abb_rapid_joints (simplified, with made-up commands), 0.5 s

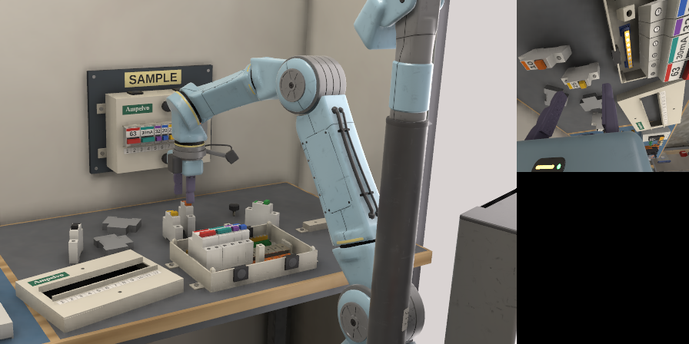R joints 12 25 10 89 -27 80 -93, 572 -43 122, -1 0 -100, -94 35 1, 56. Torso joints 392. Base. Camera -511 980 621, 63 -72 -28, -75 -66 4
MoveAbsJ [12.0,24.6,10.3,89.0,-27.2,79.5,-92.9], v10, fine, tool0;
g_MoveTo 56.2;
Set_torso [391.9];
Set_base [0.0,0.0,0.0];

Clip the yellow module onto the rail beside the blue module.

MoveAbsJ [10.8,29.2,10.0,84.0,-27.7,79.7,-91.3], v80, fine, tool0;
Set_base [0.0,0.1,0.0];
